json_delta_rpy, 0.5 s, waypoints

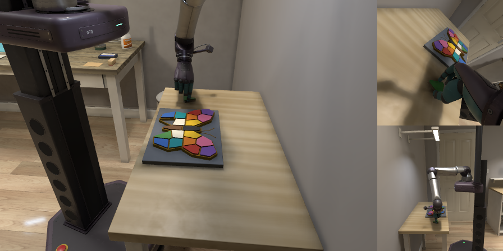R 288 304 21, 0 0 -100, 41 -91 0, 15, tips 15 25 125, 15 67 126, 6 44 74, -10 40 66, -22 39 59. Base. Camera 614 -515 444, -31 78 -54, 93 38 2

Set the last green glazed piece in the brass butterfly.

{"arm": {"position": {"x": 18.1, "y": -11.6, "z": 49.1}, "rotation": {"roll": 0.4, "pitch": 0.0, "yaw": 21.2}, "grip": 0.00, "thumb": {"thumb_x": 1.1, "thumb_y": 10.2, "thumb_z": -2.3}, "index": {"index_x": 1.4, "index_y": -10.5, "index_z": -2.5}, "middle": {"middle_x": 0.1, "middle_y": 0.2, "middle_z": -5.2}, "ring": {"ring_x": 0.0, "ring_y": 0.0, "ring_z": -5.1}, "little": {"little_x": 1.2, "little_y": 0.0, "little_z": -3.3}}}
